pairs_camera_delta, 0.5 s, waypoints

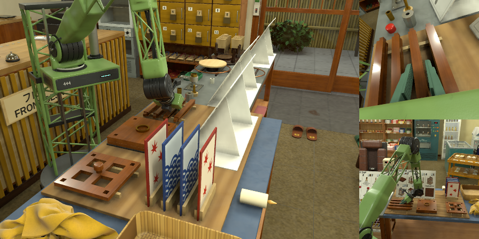R -14 -44 1339, 27 31 91, 93 17 -33, 29. Base. Camera 566, 1 -90 -43

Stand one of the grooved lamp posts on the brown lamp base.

position x=+0 y=+1 z=+1 rotation rx=-0.1 ry=+0.0 rz=+0.0 grip=-18 | base forward=+0 left=+0 turn_left=+0.0
